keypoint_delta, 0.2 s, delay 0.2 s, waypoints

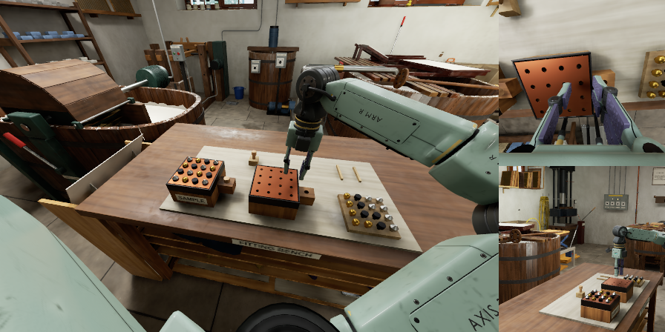R 141 341 392, -3 100 0, 96 3 -28, 36. Base. Camera 486, 0 64 77, 100 0 0

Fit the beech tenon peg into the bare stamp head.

R418510620522501528486499472 B500501500
